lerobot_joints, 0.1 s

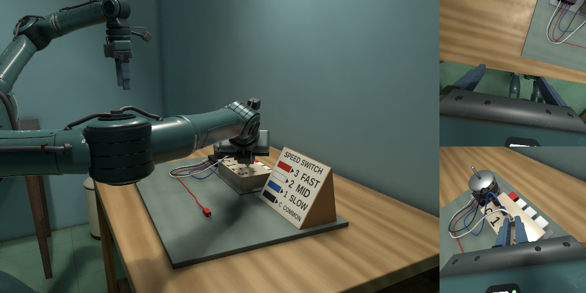R joints 92 29 -95 65 -60 43 -36, 667 -62 78, 39 66 -64, 86 -51 0, 11. L joints 147 45 -123 94 128 -99 41, 419 254 256, 0 0 -100, 0 -100 0, 110. Torso joints 242. Base. Camera 284 -840 354, 35 90 -27, 93 -38 -3
{"right_j1.pos": 91.8, "right_j2.pos": 28.6, "right_j3.pos": -94.8, "right_j4.pos": 64.5, "right_j5.pos": -59.7, "right_j6.pos": 42.6, "right_j7.pos": -36.2, "right_grip.pos": 10, "left_j1.pos": 146.5, "left_j2.pos": 44.6, "left_j3.pos": -122.6, "left_j4.pos": 93.9, "left_j5.pos": 127.9, "left_j6.pos": -99.0, "left_j7.pos": 40.9, "left_grip.pos": 100, "t1.pos": 242.0, "forward.pos": 0.0, "left.pos": 0.0, "turn_left.pos": 0.0}

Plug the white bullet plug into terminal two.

{"right_j1.pos": 90.2, "right_j2.pos": 28.2, "right_j3.pos": -95.1, "right_j4.pos": 63.8, "right_j5.pos": -60.0, "right_j6.pos": 42.1, "right_j7.pos": -37.1, "right_grip.pos": 0, "left_j1.pos": 146.2, "left_j2.pos": 44.3, "left_j3.pos": -122.6, "left_j4.pos": 93.4, "left_j5.pos": 127.9, "left_j6.pos": -99.0, "left_j7.pos": 40.7, "left_grip.pos": 100, "t1.pos": 241.7, "forward.pos": -0.1, "left.pos": 0.0, "turn_left.pos": 0.0}
